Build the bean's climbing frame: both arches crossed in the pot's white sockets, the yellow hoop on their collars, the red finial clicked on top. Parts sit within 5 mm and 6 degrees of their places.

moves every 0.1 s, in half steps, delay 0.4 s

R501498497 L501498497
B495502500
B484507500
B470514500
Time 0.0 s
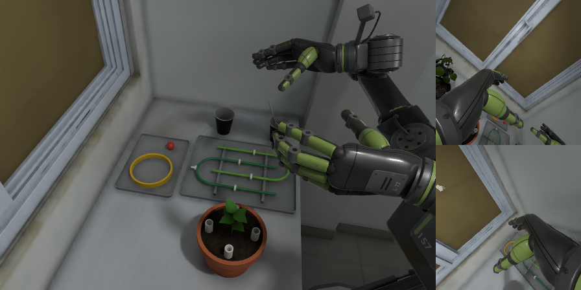C543 R531587400416543468463497593096t515488623i521606624m504606625r487607622l472604602e606606452 L538570337460510591592506540096t515512623i521394624m504394625r487393622l472396602e558602240

B459519499
B455520499
B459518500
B471513500
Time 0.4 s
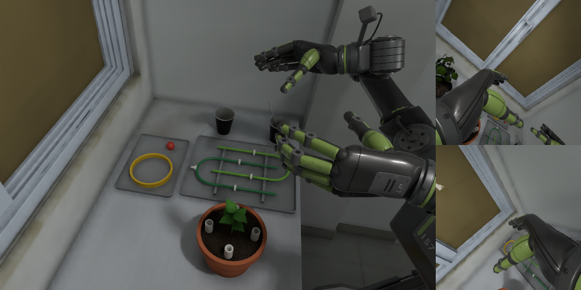C543 R534589400416543468463497593096t515488623i521606624m504606625r487607622l472604602e609607451 L541571336460511591592505540096t515512623i521394624m504394625r487393622l472396602e561602239

B487506500
hold
hold
hold
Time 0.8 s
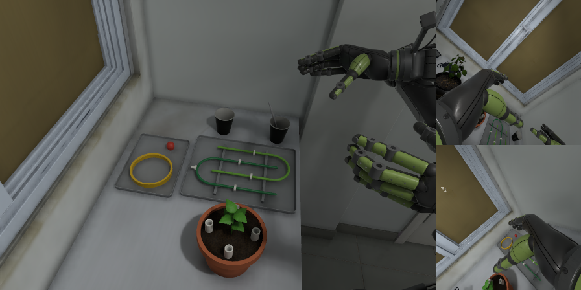C543 R558587393415542468463496593096t515488623i521606624m504606625r487607622l472604602e628606446 L564569330460510591592506540096t515512623i521394624m504394625r487393622l472396602e580601234

hold
hold
hold
hold
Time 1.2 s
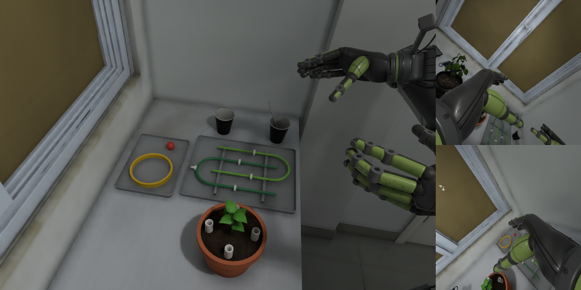C543 R556588394416543468463497593096t515488623i521606624m504606625r487607622l472604602e631607445 L562570330460511591592505540096t515512623i521394624m504394625r487393622l472396602e584602233

hold
Ri500501500
Rt500495498i500507497m500503498r500501499
Rt500487494i500513494m500511494r500507496l500503498
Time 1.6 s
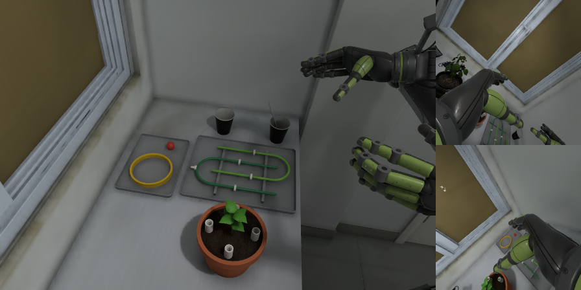C543 R558587393415543468463497593096t515488623i521606624m504606625r487607622l472604602e632607445 L564570330460510591592506540096t515512623i521394624m504394625r487393622l472396602e584602233

Rt500481488i500523485m500515490r500514492l499509493
Rt500482487i500520485m500519486r500516490l498517486
Rt498489490i500511490r500515488l498518484
Rt500495495i500503495m500508493
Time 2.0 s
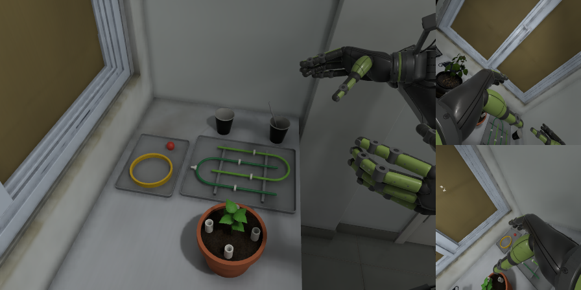C543 R557588393415543468463497593096t515487623i521607624m504607625r487607621l472604602e632607445 L564570330460511591592506540096t515512623i521394624m504394625r487393622l472396602e584602233

Rt500498497r500507494l499506493
hold
hold
R499500494499498498500
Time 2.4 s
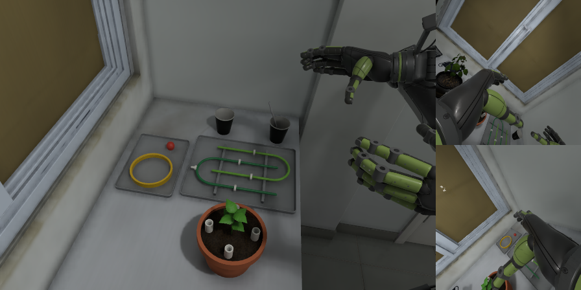C543 R557588393415543468463497593096t514465608i521630608m504628610r487626608l470622588e632607445 L564570330460511591592506540096t515512623i521394624m504394625r487393622l472396602e584602233

R495504485495494498500
R493510475491488495500
R492516466488484492500
R490518457483480490500 L501498497
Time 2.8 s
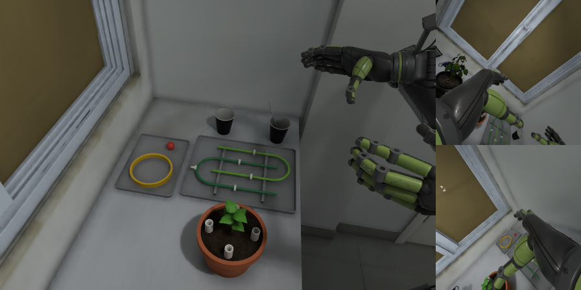C543 R557588393416543468463497593096t515464606i521629607m504630608r487631604l469625583e632607445 L564570330460511591592506540096t515512623i521394624m504394625r487393622l472396602e584602233

R490520448475474487500
R492522438469470485500
R495522428464468483500
R502520420459464481500
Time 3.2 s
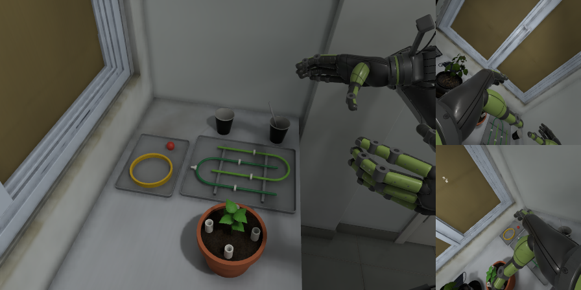C543 R556591387421543456454506589096t515464606i521629607m504630608r487631604l469625583e630608445 L564570330460511591592506540096t515512623i521394624m504394625r487393622l472396602e584602233

R509512417452462480500e470534496
R513502416443462475500e477532493
R520488417437462471500e478534494
R525474423429462468500e474544492
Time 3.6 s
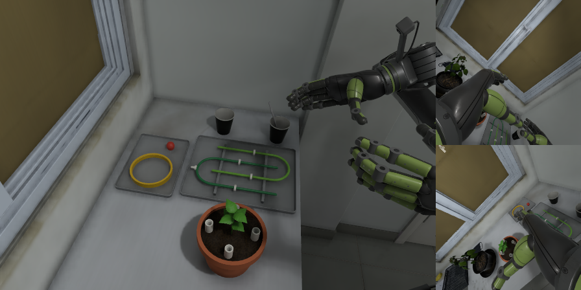C543 R555596372439537430438533571096t515464606i521629607m504630608r487631604l469625583e627611445 L564570330460511591592506540096t515512623i521394624m504394625r487393622l472396602e584601233

R525458437421464465500e478548490
R518442453415468461500e480550489
R510428474411472456500e482552488
R497420499404474450500e485560487
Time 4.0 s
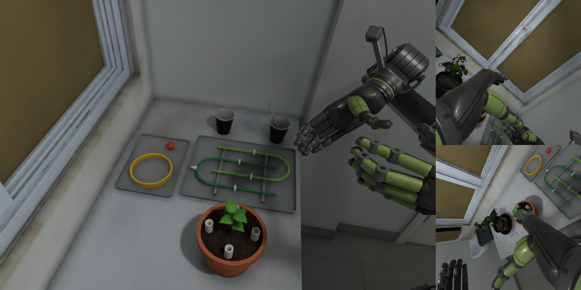C543 R559594353468507405434570527096t515464606i521629607m504630608r487631604l469625583e622617444 L564570330460511591592506540096t515512623i521394624m504394625r487393622l472396602e584601233

R476418530399478444500e488564483
R452426560395484439500e494564481
R429444588393488436500e501564482
R406472614392492429500e505564481
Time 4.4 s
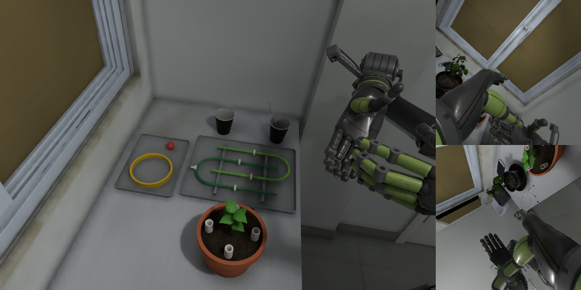C543 R563579345483451414460583461096t515464606i521629607m504630608r487631604l469625583e618627442 L564570330460511591592506540096t515512623i521394624m504394625r487393622l472396602e584601233

R387508635393498425500e507564477
R375550647394506424500e512560477
R369596654397512421500
R375638649407518418500
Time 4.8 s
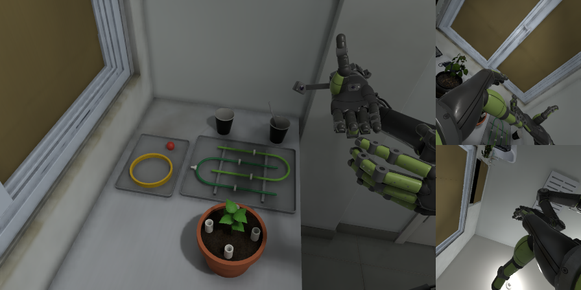C543 R549564363456415469498535406096t515464606i521629607m504630608r487631604l469625583e617640438 L564570330460511591592505540096t515512623i521394624m504394625r487393622l472396602e584601233

R388668639418526418500e506540480
R408686624431530419500e497534477
R429696606449530418500e490522482
R452692589465526415500e484508488
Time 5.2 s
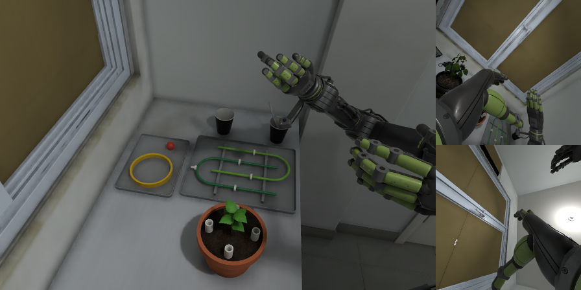C543 R520580399415455529490459409096t515464606i521629607m504630608r487631604l469625583e619653434 L563570330460511591592505539096t515512623i521394624m504394625r487393622l472396602e584601233

R474676570480518415500e474498492
R493658553491508419500e470488496
R510638537494496422500e468484497
R525612522494486426500e466478497
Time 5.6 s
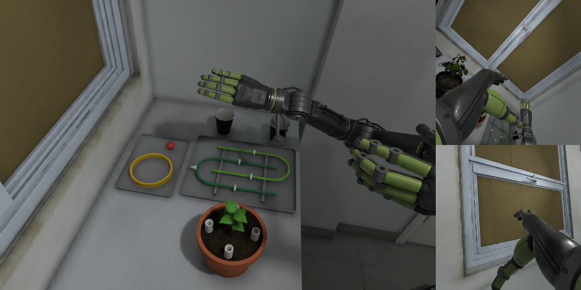C543 R501625426420530553441444442096t515464606i521629607m504630608r487631604l469625583e619659430 L563570330460511591592505540096t515512623i521394624m504394625r487393622l472396602e584601233

R538592507493478433500e469476498
R545574498491470440500e471478499
R549554492487466447500e471478498
R551536486484464454500
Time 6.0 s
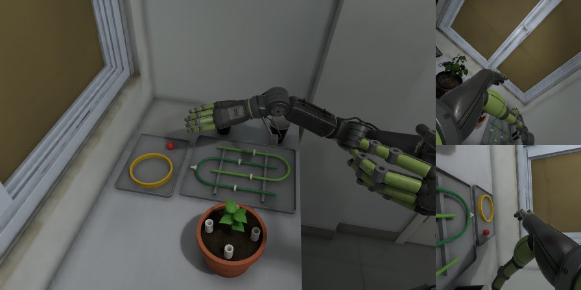C543 R501658436450570552417479448096t515464606i521629607m504630608r487631604l469625583e612658428 L563570330460511591592505540096t515512623i521394624m504394625r487393622l472396602e584602233

R551522482481462462500
R548512481480464469500
R542504481481466476500
R538496483480468480500
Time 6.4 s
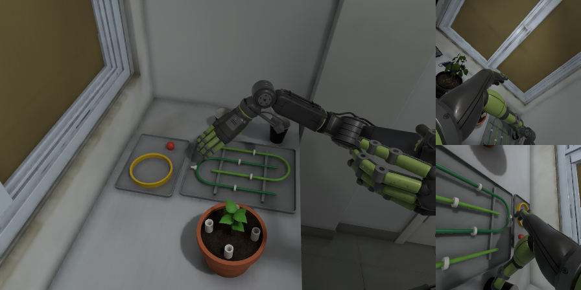C543 R513678436481591536432514428096t515464606i521629607m504630608r487631604l469625583e606653428 L563570330460511591592505540096t515512623i521394624m504394625r487393622l472396602e584602233

R535492485480472485500e487482501
R532488488482476488500e490482502
R526488491483478492500e491486500
R520490491487482495500
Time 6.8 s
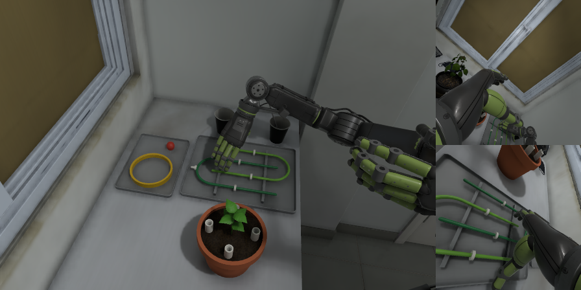C543 R523681431494598518458514410096t515464606i521629607m504630608r487631604l469625583e602649428 L563570330460511591592505540096t515512623i521394624m504394625r487393622l472396602e584601233

R515490494492488497500
R511492495495494498500
R507496497497498499500
hold
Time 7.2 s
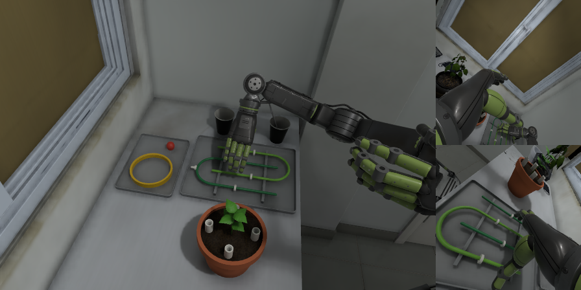C543 R528679428498600505475504403096t515464606i521629607m504630608r487631604l469625583e600646428 L563570330460511591592506540096t515512623i521394624m504394625r487393622l472396602e584601233

R502496499500500500500
hold
hold
R501498497
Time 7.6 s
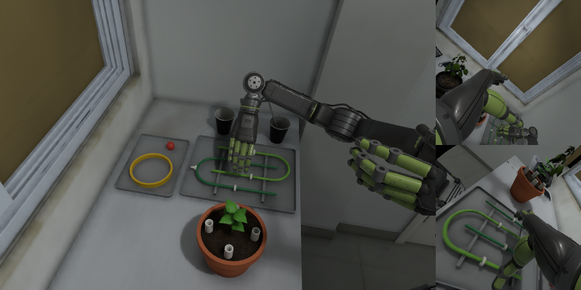C543 R531678427500600500481500402096t515464606i521629607m504630608r487631604l469625583e599645428 L563570330460511591592505539096t515512623i521394624m504394625r487393622l472396602e584602233

R501500497t500504504i500495505m500494505r500493505l501496505
R504512498500498500500t500510509i500490509m500490509r500489509
R506530499500496500500t500504504i500499501m501500500r500495504l501496505
R507544501501496502500t501500500i500496503m500497503r500497502l501496504
R504546500t500501501i500496503m500496503r500498502l501496504
R504536500t500502502i500495504m500495504l501497503
